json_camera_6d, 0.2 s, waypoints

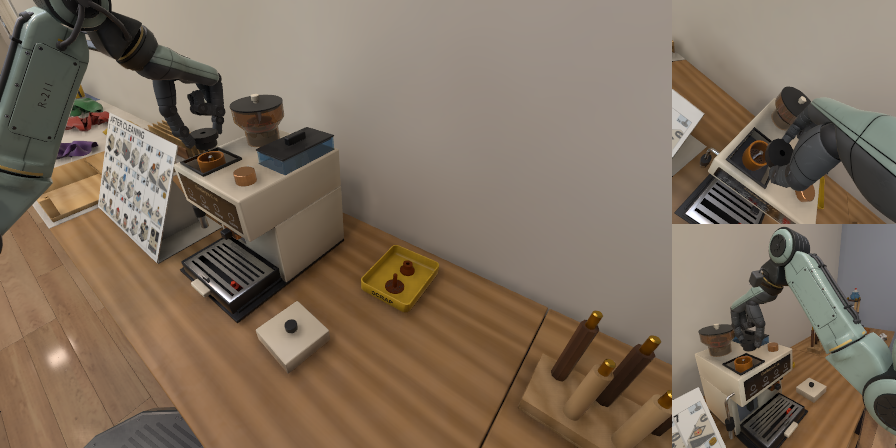R -254 -176 643, 7 78 63, 59 -54 60, 28, tips 19 24 149, 19 87 150, 8 54 76, -13 52 68. Camera 1309, -6 -80 -60
{"arm": {"position": [-0.254, -0.176, 0.643], "rotation": [-0.807, -0.323, 0.495, 0.586, -0.541, 0.603], "gripper": 0.028, "thumb": [0.019, 0.024, 0.149], "index": [0.019, 0.087, 0.150], "middle": [0.008, 0.054, 0.076], "ring": [-0.013, 0.052, 0.068]}}

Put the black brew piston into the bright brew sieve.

{"arm": {"position": [-0.262, -0.173, 0.669], "rotation": [-0.803, -0.325, 0.499, 0.591, -0.540, 0.599], "gripper": 0.012, "thumb": [0.020, 0.044, 0.145], "index": [0.022, 0.068, 0.146], "middle": [0.008, 0.054, 0.076], "ring": [-0.013, 0.051, 0.068]}}
